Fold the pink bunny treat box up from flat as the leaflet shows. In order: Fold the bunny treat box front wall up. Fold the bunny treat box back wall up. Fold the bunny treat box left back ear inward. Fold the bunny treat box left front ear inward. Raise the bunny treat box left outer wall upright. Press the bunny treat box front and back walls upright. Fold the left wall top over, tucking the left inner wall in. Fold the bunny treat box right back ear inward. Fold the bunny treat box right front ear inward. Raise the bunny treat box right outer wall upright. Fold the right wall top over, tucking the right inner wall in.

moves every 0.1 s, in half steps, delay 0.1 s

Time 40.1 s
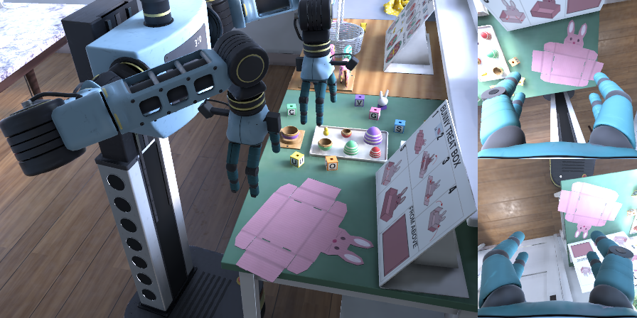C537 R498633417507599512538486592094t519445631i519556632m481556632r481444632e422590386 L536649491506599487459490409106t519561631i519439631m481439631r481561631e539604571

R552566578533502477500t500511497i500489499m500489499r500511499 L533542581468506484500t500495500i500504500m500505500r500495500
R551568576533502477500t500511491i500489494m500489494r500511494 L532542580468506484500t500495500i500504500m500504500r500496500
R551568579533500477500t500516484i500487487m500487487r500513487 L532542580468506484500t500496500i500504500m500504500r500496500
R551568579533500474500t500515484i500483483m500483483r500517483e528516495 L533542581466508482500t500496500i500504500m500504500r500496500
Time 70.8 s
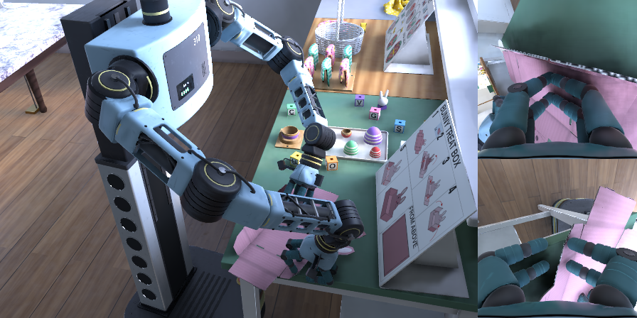C537 R520729433462591516416459536023t519481609i519520609m481520609r481481609e475642411 L519727483461573444542568560000t519496626i519489632m481490632r481497626e521656581

R494500503
R483500511
R477494514504502499500e482490473
R480486514513506496500e475488465
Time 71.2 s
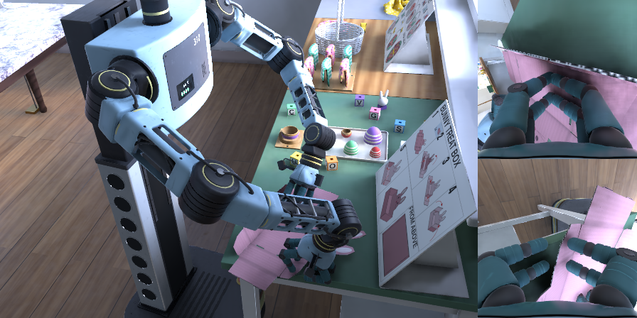C537 R518728434463591516416460536023t519481609i519520609m481520609r481481609e474641410 L519727483461573444542568560000t519496626i519489632m481490632r481497626e521656581

R484480512521510493500
R486476514527512491500
R480474517524510491500
R474472519
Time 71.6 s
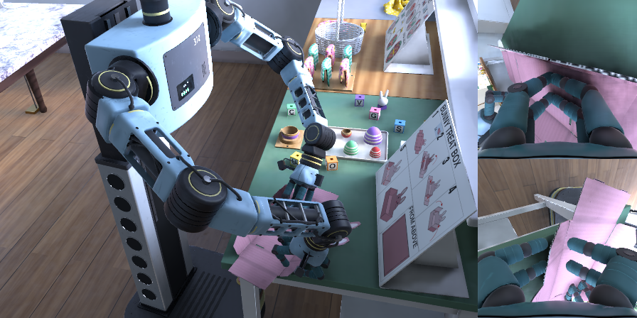C537 R515725436468590528416459536023t519481609i519520609m481520609r481480609e469640403 L519727483461573444542568560000t519496626i519489632m481490632r481497626e521656581

R471476519502502496500
R470480521486496497500
R468488522475492497500r500502499
R467496523468488495500r500503499
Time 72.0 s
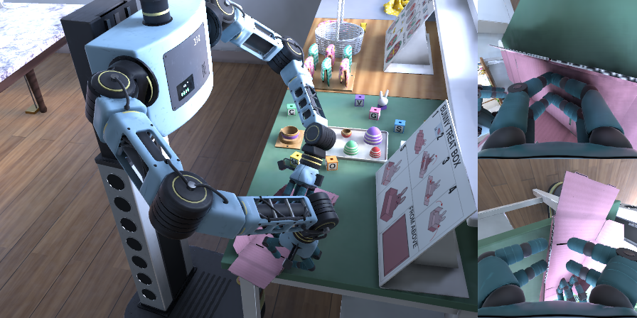C537 R510721440471592527415463537023t519481609i519520609m481520609r481478610e463638397 L519727483461573444542568560000t519496626i519489632m481489632r481496626e521656581

R468504522470490492500
R470510521479494490500r500504498
R474516519488498490500e494494494
R477518516r500505498
